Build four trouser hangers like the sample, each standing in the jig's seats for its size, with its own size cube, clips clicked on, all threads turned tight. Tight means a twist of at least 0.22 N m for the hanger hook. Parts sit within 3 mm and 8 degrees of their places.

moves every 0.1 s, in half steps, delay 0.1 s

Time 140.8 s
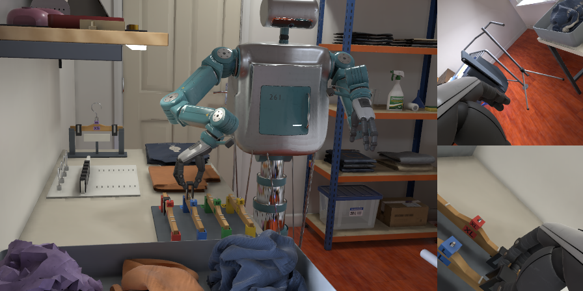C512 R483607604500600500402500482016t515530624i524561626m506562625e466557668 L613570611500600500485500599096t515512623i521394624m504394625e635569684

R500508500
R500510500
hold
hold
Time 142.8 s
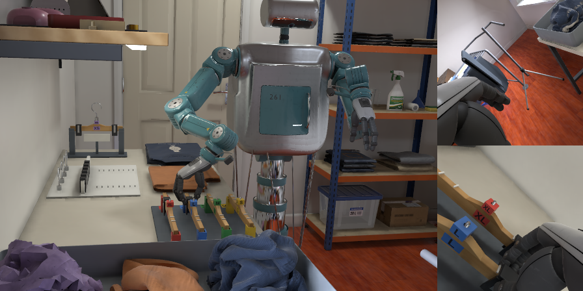C512 R483619604500600499402500483014t515531624i523560625m508561624e470561670 L613570612500600500485500599096t515512623i521394624m504394625e635569684

Rt499500500i499500500m500500499
Rt499499500i499501500m500501500
R500498500t500499500i500502500m500501500
Rt500499499m500502499
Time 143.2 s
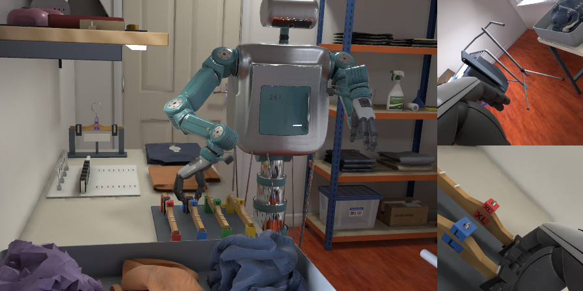C512 R483619604500600500402500482018t514529624i523562626m508563625e469561670 L613570611500600500485500599096t515512623i521394624m504394625e635569684

Rt500495499i500506499m500505499
Rt500492500i500508500m500509500
Rt500494501m499507501
Rt501497501
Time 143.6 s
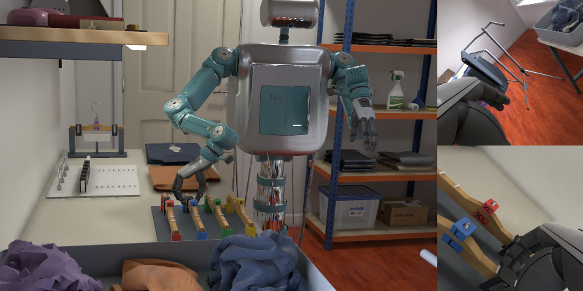C512 R483618604500600500402500482030t514523624i523569625m508569624e469561670 L613570611500600500485500599096t515512623i521394624m504394625e635569684

R500496500m499501501
R500470500e489486495
R500438500t500501500e483474492
R500410500e480468488
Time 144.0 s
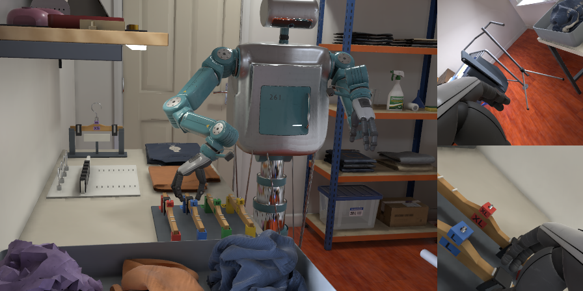C512 R483614604500600500402500482034t515522624i523571626m506571625e468560669 L613570611500600500485500599096t515512623i521394624m504394625e635569684

R500394500e482462486
R502388498e473430475
R502388498e467392466
R498388500e468374470
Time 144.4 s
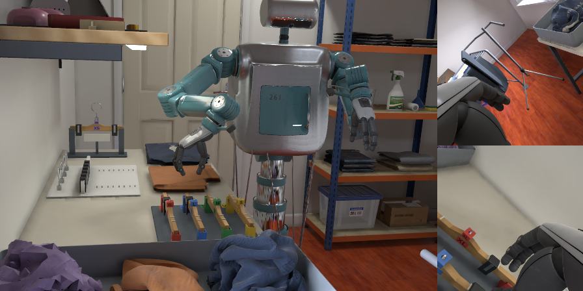C512 R484592603500600499402500482033t515522624i523571626m506571625e464550666 L613570611500600500485500599096t515512623i521394624m504394625e635569684

R496388502e475376479
R498388502e486384486
R498390500e493394493
R500404498e501410496
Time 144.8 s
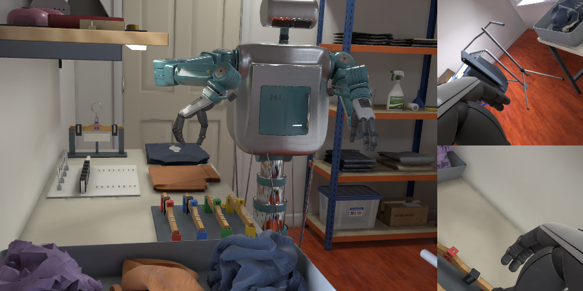C512 R483569604500600500402500482033t515522624i523571626m506571625e458525661 L613570611500600500485500599096t515512623i521394624m504394625e635569684

R500426500e504430499
R500458500
R500484498
hold
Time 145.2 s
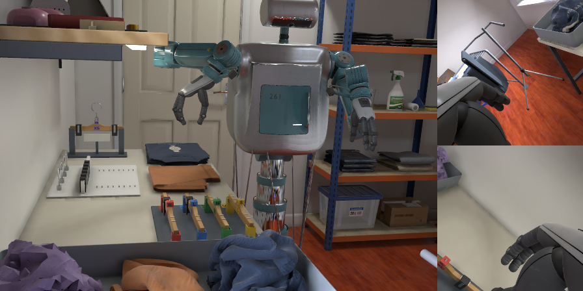C512 R483556604500600500402500482033t515522624i523571626m506571625e458511662 L613570611500600500485500599096t515512623i521394624m504394625e635568684

hold
hold
Re498490502
Re502474502 Le500504498
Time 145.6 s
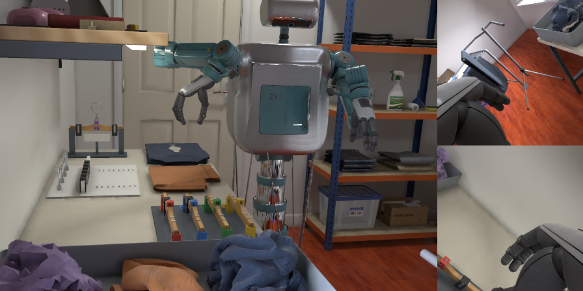C512 R483556604500600500402500482033t515522624i523571626m506571625e458511661 L613570611500600500485500599096t515512623i521394624m504394625e635569684

Re504460503 Le500502500
Re508454503
Re509454505
R500500500e511456505
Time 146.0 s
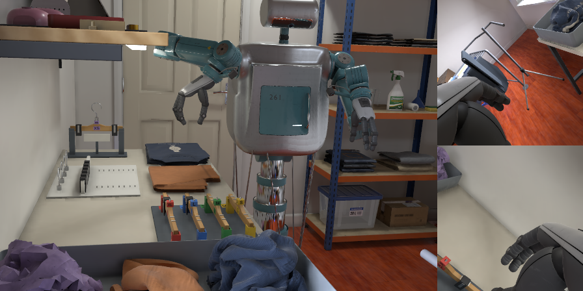C512 R483556604500600500402500482033t515522624i523571626m506571625e459504662 L613570611500600500485500599096t515512623i521394624m504394625e635569684

Re515454504
Re519452504
Re521450505
Re525450505
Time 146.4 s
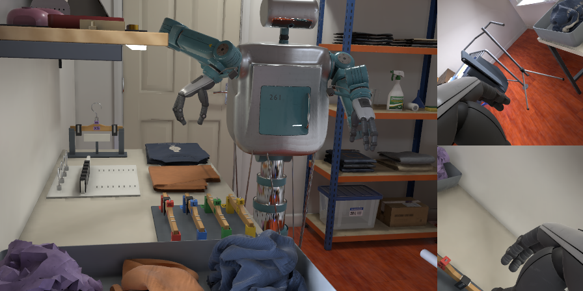C512 R483556604500600500402500482033t515522624i523571626m506571625e462494663 L613570611500600500485500599096t515512623i521394624m504394625e635569684

Re521464503
hold
hold
hold
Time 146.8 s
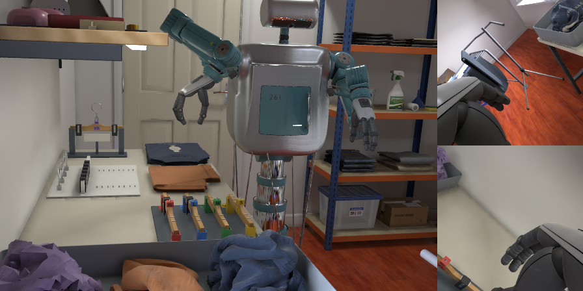C512 R483556604500600500402500482033t515522624i523571626m506571625e466487664 L613570611500600500485500599096t515512623i521394624m504394625e635569684

B501501498
B507507490
R500500500 B518516477
B529525463
B538532452
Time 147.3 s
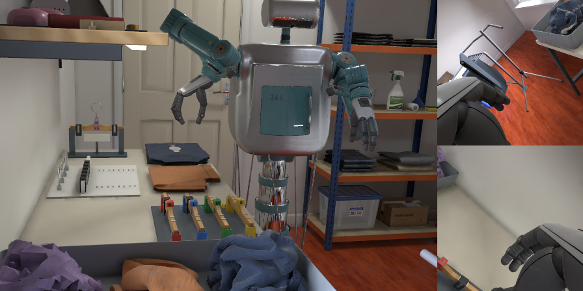C512 R482556604500600500401500485033t515522624i523571626m506571625e467487664 L612570608500600500488500599096t515512623i521394624m504394625e637569679

B543536446
B545537443
B544536444
B539533449
